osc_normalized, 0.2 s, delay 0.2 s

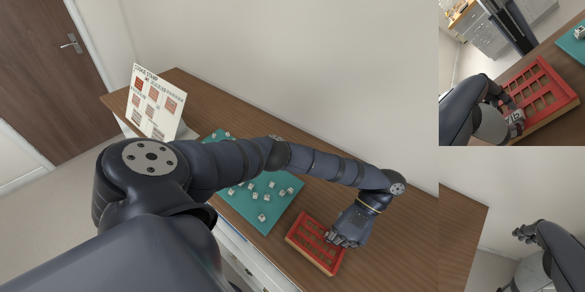R 486 -199 470, 0 0 -100, 100 0 0, 96, tips 15 -12 123, 21 106 124, 4 106 125, -13 107 122, -28 104 102. L 480 45 50, -4 -1 -100, 97 25 -4, 11, tips 16 -28 125, 15 -65 126, 6 -44 70, -10 -41 62, -22 -40 56. Base. Head 59 47. Camera 92 68 652, 35 58 -73, 85 -52 0

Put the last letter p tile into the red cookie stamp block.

[0.000, 0.000, 0.000, 0.000, 0.000, 0.000, -1.00, 0.000, 0.000, 0.000, 0.000, 0.000, 0.000, 0.000, 0.000, 0.000, 0.000, 0.000, 0.000, 0.000, 0.000, 0.000, -0.022, 0.010, 0.074, -0.173, -0.067, 0.096, 0.78, -0.006, 0.001, 0.000, 0.000, 0.000, 0.000, 0.000, 0.000, 0.006, 0.000, 0.003, 0.009, 0.000, 0.002, 0.007, 0.000, 0.000, 0.000, 0.000, 0.000]
